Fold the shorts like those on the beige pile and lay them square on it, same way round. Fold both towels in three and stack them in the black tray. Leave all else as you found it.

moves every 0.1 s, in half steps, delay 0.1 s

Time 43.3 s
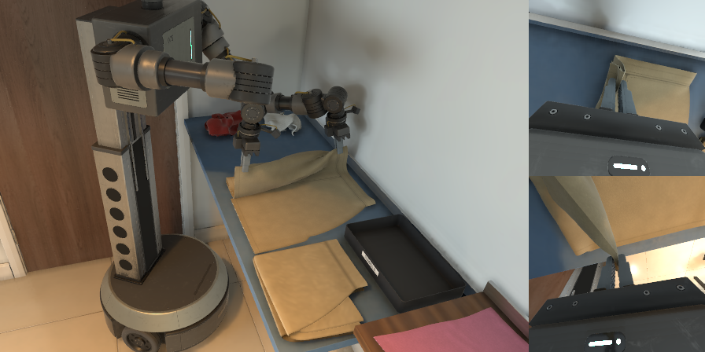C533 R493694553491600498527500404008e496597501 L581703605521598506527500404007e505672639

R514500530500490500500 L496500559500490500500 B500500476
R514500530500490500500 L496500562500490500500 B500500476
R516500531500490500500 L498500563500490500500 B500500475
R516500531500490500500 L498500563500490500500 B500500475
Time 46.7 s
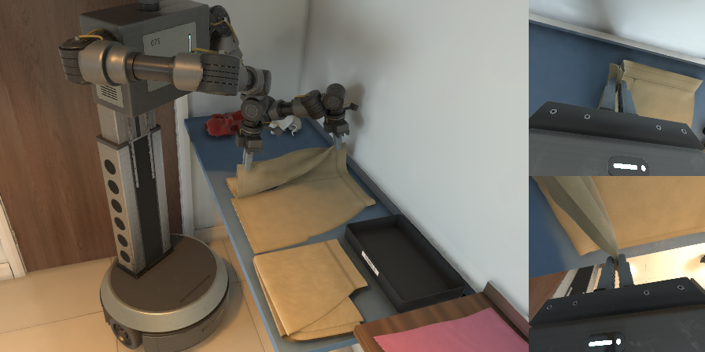C533 R495694557491600497531500405008e476597510 L580703611520598507531501405007e509683642

R507500475 L507500482
R511502468501500498500 L508500478
R514504457 L508500471499500502500
R515506453500500497500 L511500468
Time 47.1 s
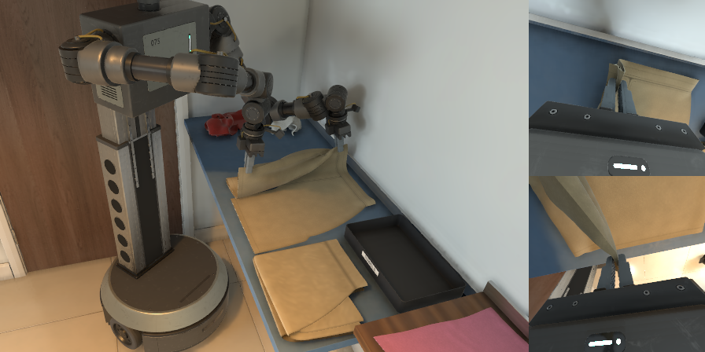C533 R496694551492600498531500405008e475596507 L582703608520598507531501405007e510682641

R515508450500500497500 L512502463499500502500
R513510449 L513504464
R514512447501500498500 L513502462
R513514449501500496500 L515502463499500502500
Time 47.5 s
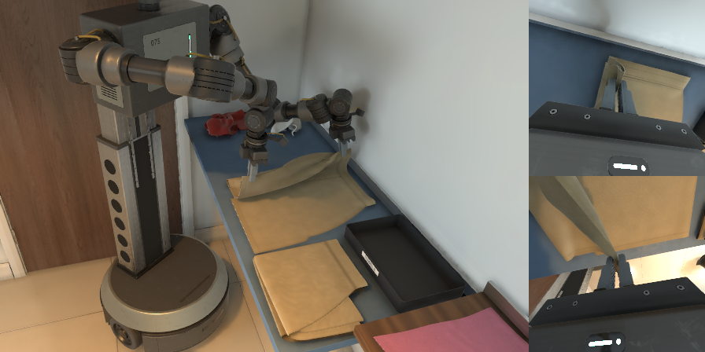C533 R499696541493600498531500405008e473597501 L584704601519598507531500405007e513680636

R513516449 L513504462
R512516450 L513506462499500502500
R513518452501498498500 L513508462499500502500
R512520453 L513512462
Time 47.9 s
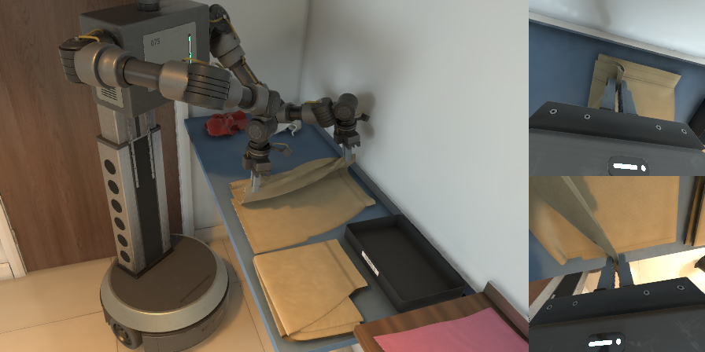C533 R502699531495600498531500405008e470598495 L587705593518598506531500405007e516678630

R511526452500498497500 L512516460497500503500
R511528455500500497500 L512518460
R510530456501500496500 L512520460497500503500
R507532459 L510524462500500503500
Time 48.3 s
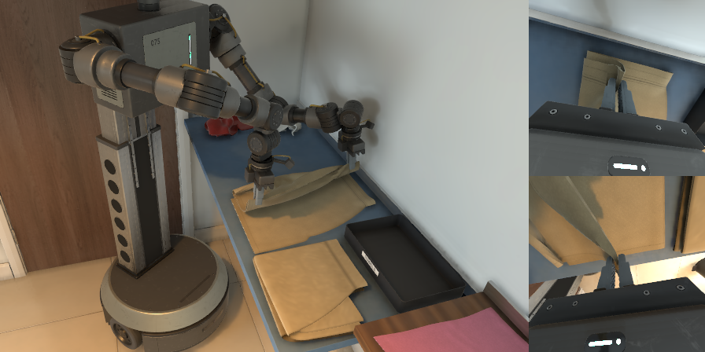C533 R505704522496600499532500405008e468601490 L589708585516599505531500405007e518675623

R506534461500498497500 L512524463500500503500
R506536461500498497500 L511526465497500503500
R509538464 L512528463497500503500
R507542467501498498500 L511530465497500503500
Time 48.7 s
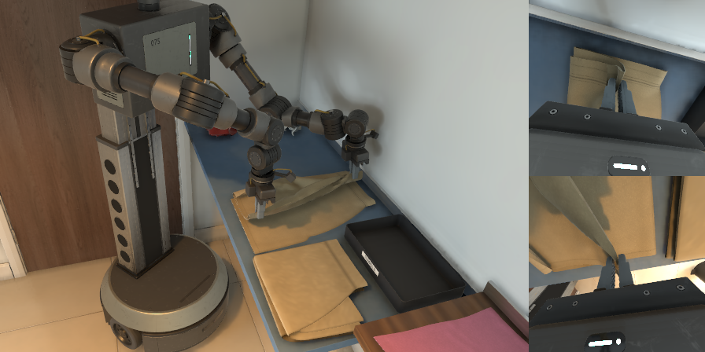C533 R506711515498600499533500406008e466606487 L591714578513599504531500405007e519671616

R506538471500498497500 L511528468
R502534478 L509526476499500502500
R503526484500498497500 L507520482499500502500
R500518490 L503514487499500502500
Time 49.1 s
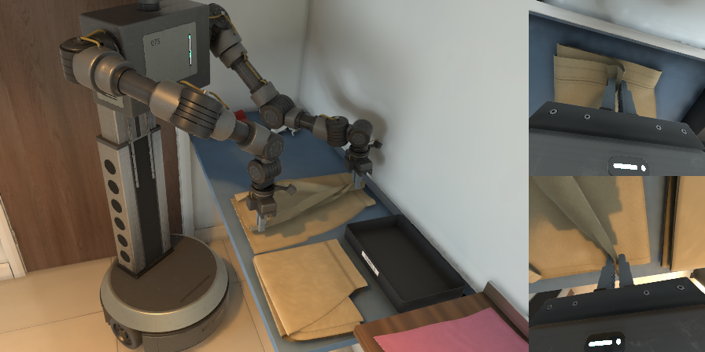C533 R507719509499600500534500406008e465611486 L593719572511599504531500405007e521667610

R501510493 L501508493
hold
hold
hold
hold
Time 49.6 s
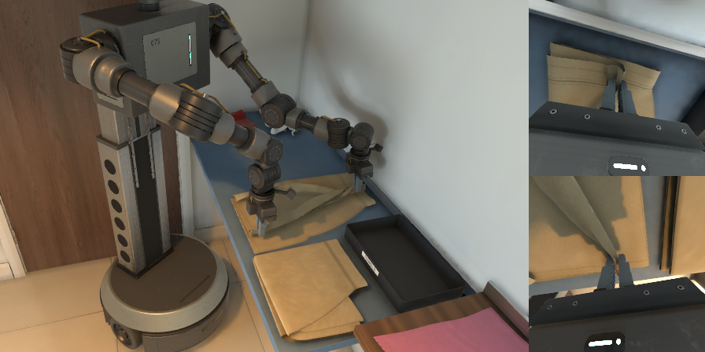C533 R507721508500600500535500406008e464613486 L594721570510599503531500405007e522665608

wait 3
R500500500498500499500 L502500501497500500500
R501500498494500498500 L503502500496500499500
R500502497490500497500 L501502498491502498500
R501504496487500494500 L500504497488502498500
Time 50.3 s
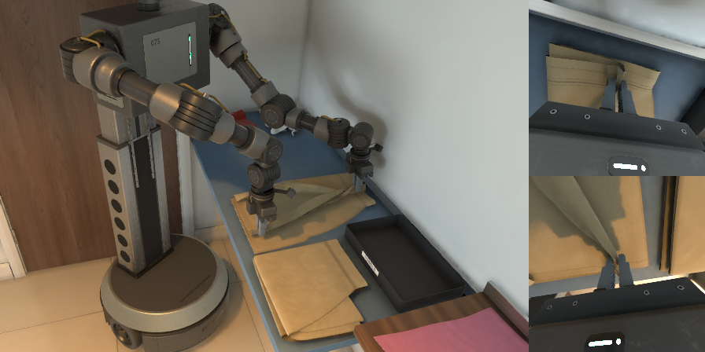C533 R508721508501600497535497406008e465613486 L594721570510599501531498405007e521666608

R501506493484502495500e502514507 L500506497486500499500
R501506493479502494500 L501506496484500497500
R501506493479500494500 L501506496484500497500
R501506493479500494500e509512520 L501506496483502496500
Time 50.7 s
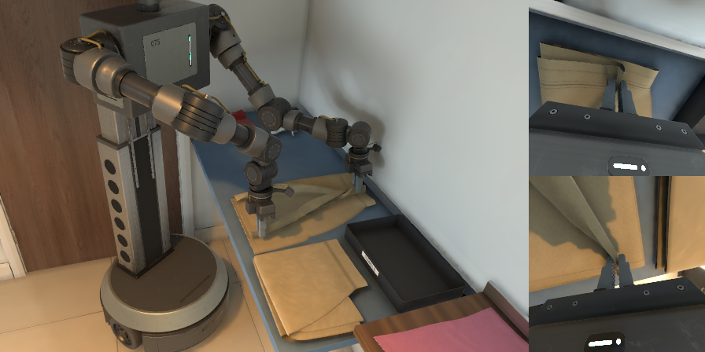C533 R508722507505599486534485407008e465615488 L594722570511599491531488406007e519669609

R501506493482500493500 L501506498484500497500
R502504494484500495500e503520513 L501502498487500497500
R499504494487500494500 L500502497491500498500
R499504494490502497500 L501504498493500499500
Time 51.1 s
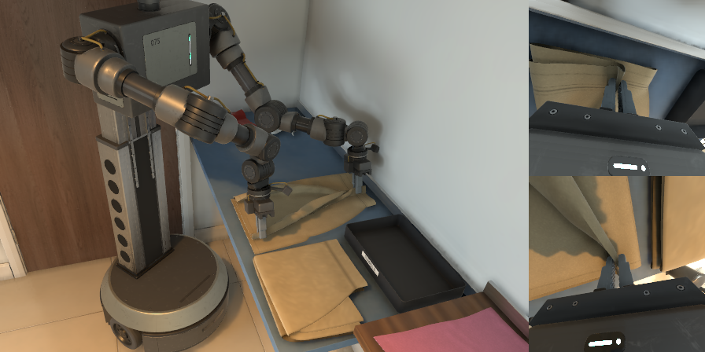C533 R508723506510596474533473410008e467617491 L594723569513597481530478407007e515671608

hold
hold
hold
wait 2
R501498493500500500510 L501500496500500500503
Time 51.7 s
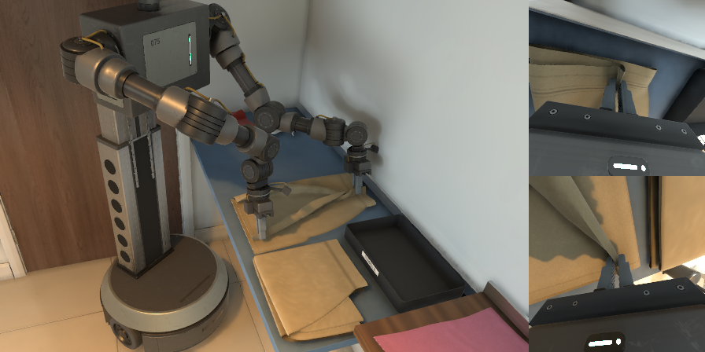C533 R508723505510595471532469410008e467619492 L594723569513597479530476408007e514671608

R503498487500500500520 L502498491500502500513
R504496483 L503498487
R504496483499500502530 L503498487500500497523
R506496487 L502498488
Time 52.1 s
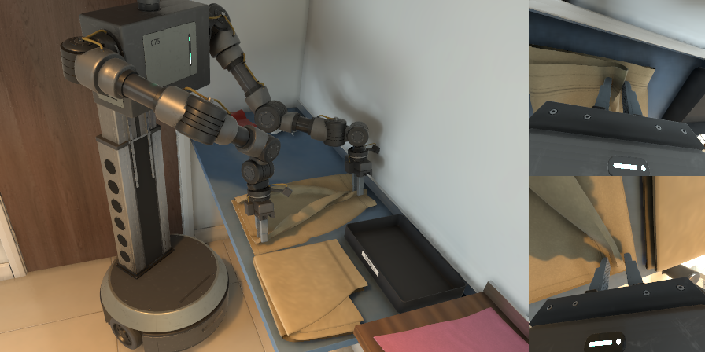C533 R509723503510595471532469410033e467618491 L595723567513597479530476408026e515670607

R506496487500498500515 L503498490500500500510
R506496487 L503498490
R505496484500500500515 L503498490500500500510
R505496484 L502498488
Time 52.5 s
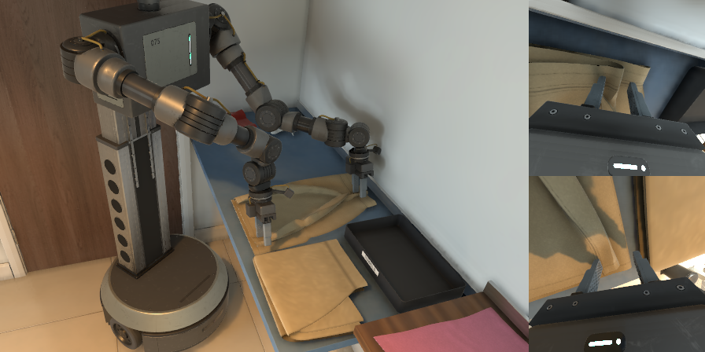C533 R510722500510595471533469411062e466617490 L595723565513597479530476408046e516669606

R504496485 L502498488
hold
hold
hold
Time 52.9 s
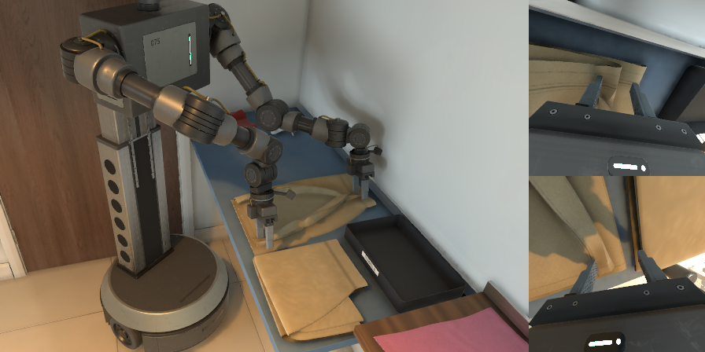C533 R511721498510595471533469411070e466617489 L596722563513597479530476408050e517668605

R501498498 L501500498
R501498496 L501500496
R503500493 L503500493
R503500490 L503500490
R503500490 L504500488
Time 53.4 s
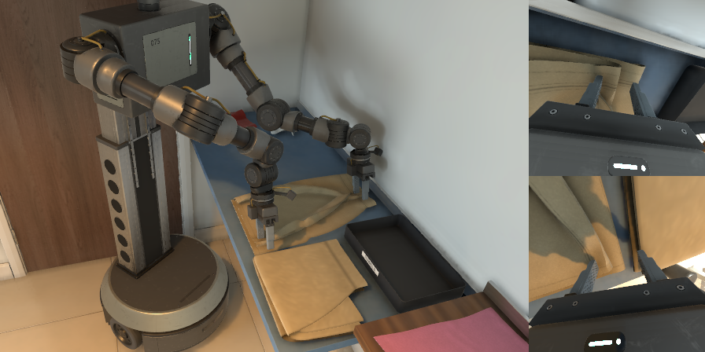C533 R511721497510595471533469411070e466617489 L596722562513597479530476408050e517667605

R503500490 L504500488
R503500490 L504500488
R503500490 L504500488
R503500490 L504500488
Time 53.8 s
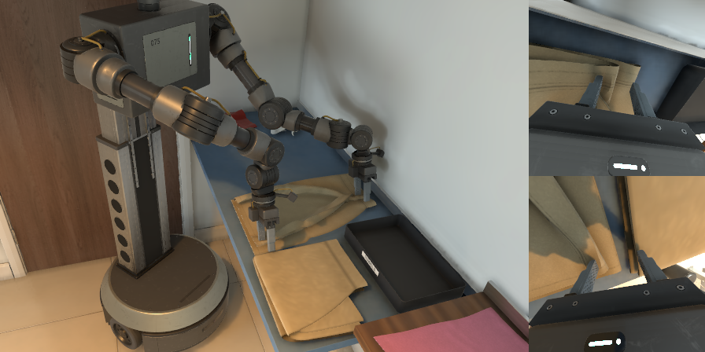C533 R512721494510595471533469411070e465617488 L597722560513597479530476408050e519665603

R503500490 L504500488
R503500490 L503500490
R503500490 L504498488
R505500491 L504500488
